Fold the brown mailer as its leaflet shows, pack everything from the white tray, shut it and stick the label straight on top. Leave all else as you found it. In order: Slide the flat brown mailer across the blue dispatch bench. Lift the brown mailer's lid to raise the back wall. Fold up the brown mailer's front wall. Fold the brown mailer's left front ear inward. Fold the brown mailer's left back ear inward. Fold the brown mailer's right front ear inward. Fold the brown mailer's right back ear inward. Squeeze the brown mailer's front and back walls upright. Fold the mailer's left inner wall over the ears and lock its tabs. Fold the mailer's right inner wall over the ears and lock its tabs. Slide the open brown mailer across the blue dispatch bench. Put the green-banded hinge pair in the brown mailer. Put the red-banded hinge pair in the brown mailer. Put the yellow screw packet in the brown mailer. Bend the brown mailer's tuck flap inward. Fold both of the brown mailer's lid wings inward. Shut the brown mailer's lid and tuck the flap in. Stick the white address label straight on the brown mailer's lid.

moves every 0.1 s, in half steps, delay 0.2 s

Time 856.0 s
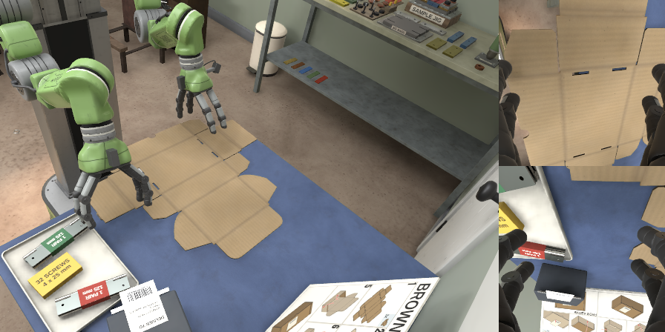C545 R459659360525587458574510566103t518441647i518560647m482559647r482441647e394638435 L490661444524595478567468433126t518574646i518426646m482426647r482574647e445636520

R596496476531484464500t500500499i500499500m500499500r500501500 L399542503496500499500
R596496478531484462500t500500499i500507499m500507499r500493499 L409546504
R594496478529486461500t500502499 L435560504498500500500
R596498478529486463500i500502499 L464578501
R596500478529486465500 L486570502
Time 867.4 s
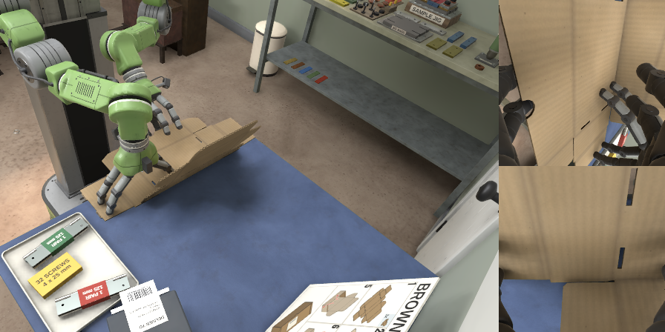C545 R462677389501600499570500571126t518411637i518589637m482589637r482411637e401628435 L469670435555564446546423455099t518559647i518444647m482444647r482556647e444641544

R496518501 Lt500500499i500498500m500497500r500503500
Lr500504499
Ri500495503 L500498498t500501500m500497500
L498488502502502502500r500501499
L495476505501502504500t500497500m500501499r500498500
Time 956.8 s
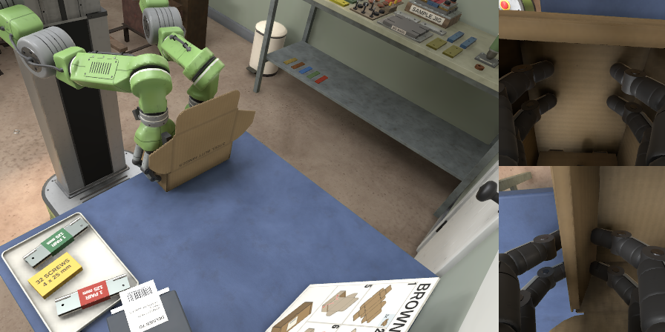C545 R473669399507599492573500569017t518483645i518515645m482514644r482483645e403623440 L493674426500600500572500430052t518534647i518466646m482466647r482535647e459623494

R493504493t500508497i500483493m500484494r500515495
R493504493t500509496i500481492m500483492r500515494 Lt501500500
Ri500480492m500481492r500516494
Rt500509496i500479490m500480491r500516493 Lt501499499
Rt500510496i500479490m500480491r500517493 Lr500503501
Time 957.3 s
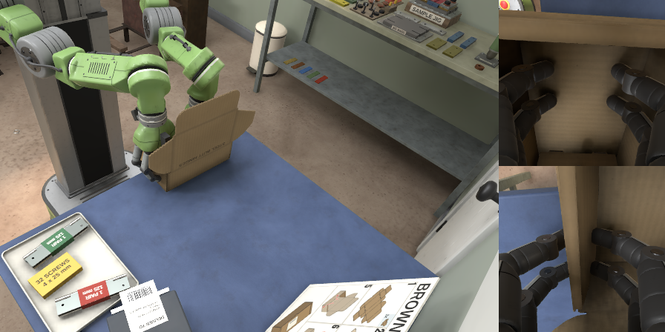C545 R472669399507599493572500569014t518485644i518515645m482514644r482485644e402623440 L493674426500600499572500430053t518535647i518466647m482466647r482535647e459623494

Rt500510496i500480490m500480490r500518492
Rt500512496i500481492m500481491r500520492
Rt500512495i500481491m500479490r500520491
Rt500513495i500479490m500478489r500521491
Rt500512495i500480490m500479489r500520491 Lt499501501
Rt500505498i500491496m500490496r500509496 Lr500502501
Rt500499500i500501500m500501500r500500499
Rr500499500 Li500498500
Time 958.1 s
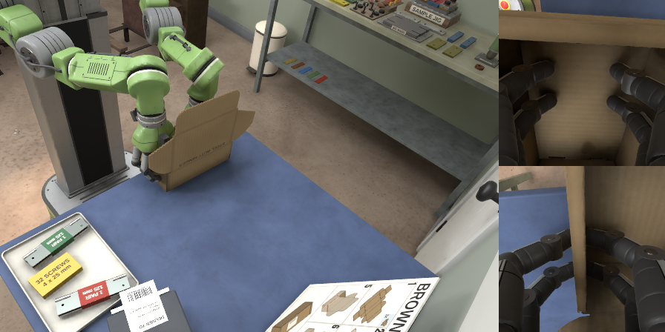C545 R472669398507599492573500569004t518489644i518509643m482509643r482489644e402623440 L493674426500600500572500430052t519534646i518466647m482466647r482535647e459623494

Rt500498500i500501500m500501500r500498500
Rt500498500i500501500m500501500r500498500 Lt501500499
Rt500496500i500503500m500503500r500496500 Lr500502501
Rt500494501i500509501m500509501r500493501
Rt500493502i500512502m500512502r500492502 Lr500501501
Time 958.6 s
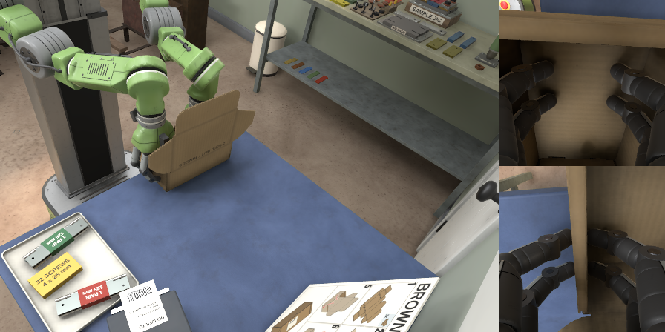C545 R472670398507599493573500569009t518486644i518512644m482512644r482487644e402623440 L493674426500600500572500430052t518534647i518466646m482466647r482535647e459623494

Rt500494502i500509502m500508502
Ri500504502r500496502
Rt500498501i500501501m500501501
Rr500498501
R499488508489498491500 Lt499501501
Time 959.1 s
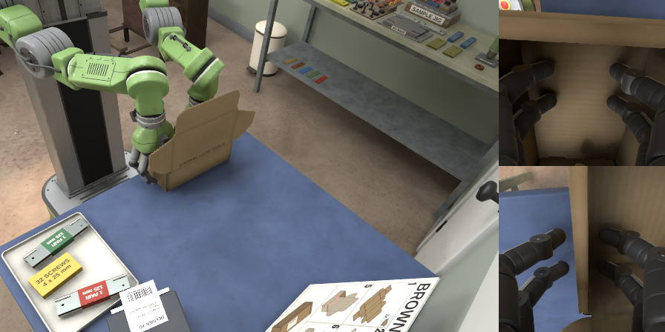C545 R471670398507599493573500569030t518478646i518523646m482523646r482478646e402623440 L493674426500600500572500430051t519533646i518466646m482466647r482535647e459623494

R496472516473496476500 Lt499502501r500500501
R492470519462496469500 Li500499501
R490478517458494466500 Lt500501500
R490488513458494466500
R491492511458494466500
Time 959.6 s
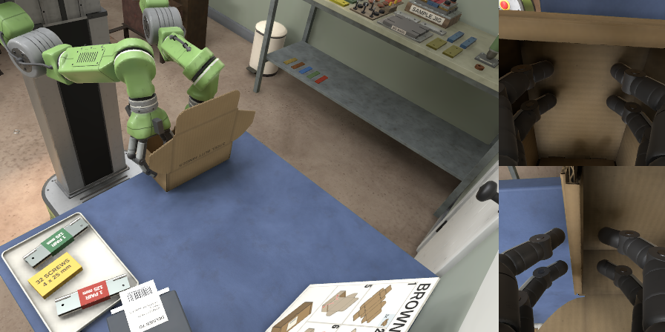C545 R471665400523594474571502570030t518477647i518523646m482523647r482477647e393628447 L493674426500600500572500430053t518535647i518466647m482466647r482535647e459623494

R491494511456494466500
R493494511456494466500 Lt500500499r500499501
R493496509456494466500
R493496509458492466500t500501500i500499500m500499500r500501500 Lt500499500
R493498507467492476500t500502499i500498499m500498499r500503499
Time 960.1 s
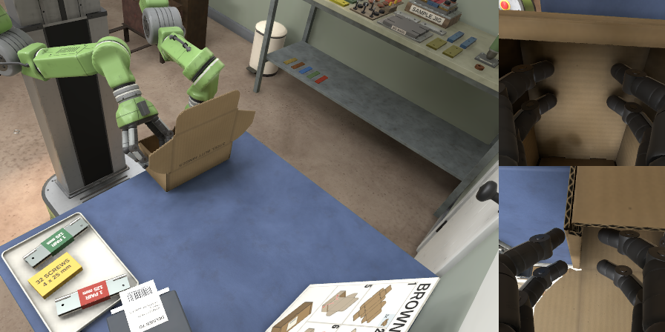C545 R470662402549568445569509572030t518477647i518523646m482523647r482477647e370637457 L493674426500600500572500430052t518534646i518466647m482466647r482535647e459623494

R497500506481494490500t500509497i500487496m500487496r500514496
R500502502492498499500t500503500i500497500m500497500r500503500
R500500498496498503500t500503501i500497501m500497501r500503501 Lr500498501
R500500498496498503500t500501502i500500502m500499502r500501502
R500500500496498503500t500504501i500497501m500497501r500503501
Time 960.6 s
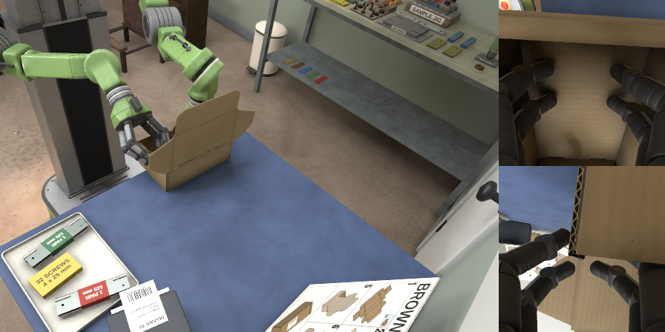C545 R469661403559549436567514573018t518482646i518517645m482517645r482484645e357639460 L493674426500600500572500430052t518534647i518466647m482466647r482535647e459623494

R500502500498498504500t500505500i500496500m500496500r500505500
R498502500498498504500t500506500i500495500m500495500r500505500 Li500499500
R498502500498498502500t500506500i500495500m500495500r500505500
R500500500498498502500t500500499i500495500m500495500r500505500 Lr500498501
Rt500499499i500498500m500495500r500506500
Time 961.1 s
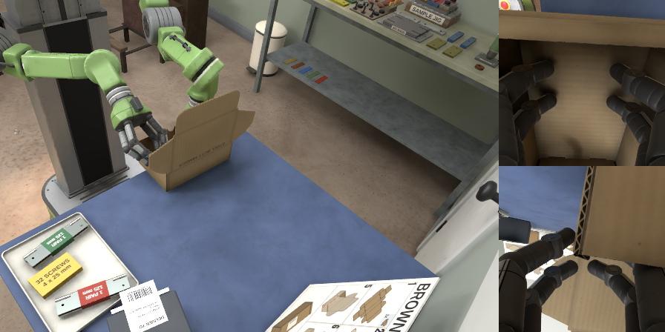C545 R469661403559549436565519574009t518488647i518513646m482512647r482488647e357639460 L493674426500600500572500430052t518534647i518466647m482466647r482535647e459623494

Ri500500499m500495500r500506500
Ri500501500m500495500 Lm500501500r500497501
Rt500512496i500483493m500485493r500515492
Rt500522489i500468482m500471481r500530480
Rt500530482i500458471m500461469r500540468 Lt501501500
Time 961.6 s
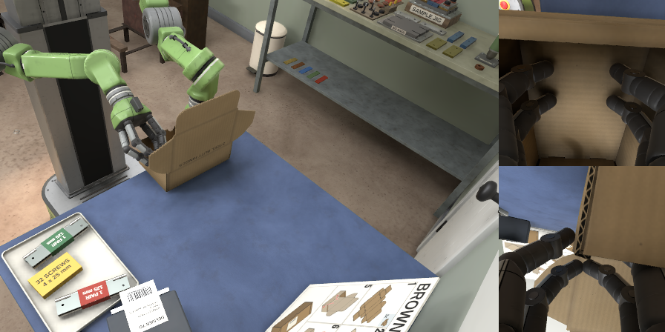C545 R469661403559549436564519574009t518487647i518512647m482507647r482494648e357639460 L493674426500600500572500430052t518534647i518466647m482466647r482535647e459623494

Rt500528482i500460472m500463471r500538470 Lr500497500
R500502500504502502500t500524487i500466479m500468478r500532477
R500504498507502507500t500520490i500471484m500473483r500528482 Li500500501
R502506498511504511500t500517492i500475487m500477487r500524486
R502508496512504514500t500515493i500477488m500479488r500522487
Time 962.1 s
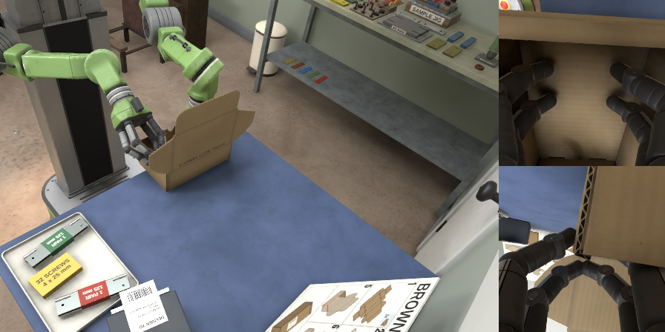C545 R469661403558551437565518574003t519490646i518509646m482505646r482496646e358639460 L493674426500600500572500430052t519534647i518466646m482466646r482535647e459623494

R502510496512504514500t500514494i500479490m500481490r500520489 Lt499500500
R502514496512504514500t500513494i500480491m500482490r500518490
R502518496512502516500i500481491m500483491
R502520496512502516500t500512495i500482492r500517491 Lr500496500
R502524496512502518500i500483492m500483491 Li500499500
